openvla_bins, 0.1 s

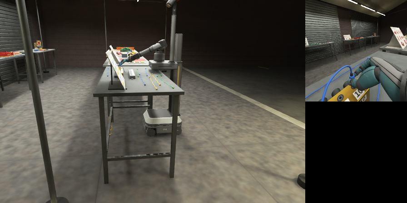R -370 -421 2233, -67 71 -22, -60 -34 72, 3, tips 15 28 105, 13 49 106, 6 38 52. Base. Camera 1203, 2 -95 -31

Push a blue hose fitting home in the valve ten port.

129 130 129 128 128 128 0 128 128 128 128 128 128 128 128 128 128 128 128
